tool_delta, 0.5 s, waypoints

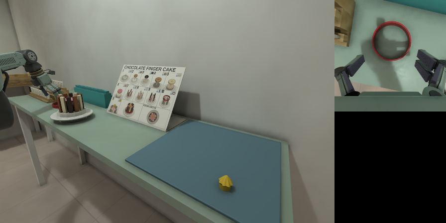R -694 225 929, 15 93 34, 92 0 -40, 120. Base. Camera 295, 1 32 95, 100 -2 0

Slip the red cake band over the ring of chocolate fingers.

R490507525
